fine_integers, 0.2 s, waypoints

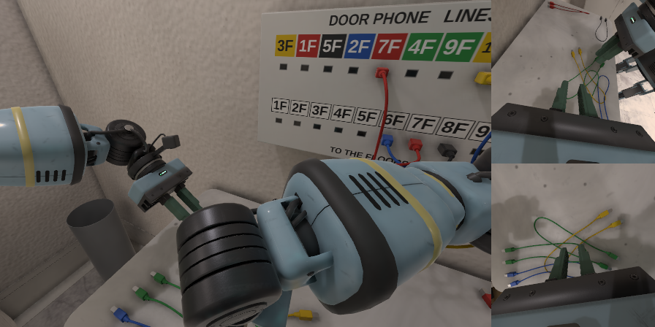R 399 5 860, 30 -8 -95, -32 -95 -1, 20. L 532 112 904, -34 -71 -61, -92 40 6, 20. Base. Head 2 31. Camera 241 3 1207, 86 3 -51, 3 -100 0
39934,497,86011,30289,-4951,4790,1996,53217,11170,90423,12864,-18971,5611,1996,0,0,0,348,5399

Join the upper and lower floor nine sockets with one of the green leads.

39348,76,85611,30278,-5357,4361,1996,52735,10653,89423,11771,-20497,4747,1996,22,34,3,379,5423
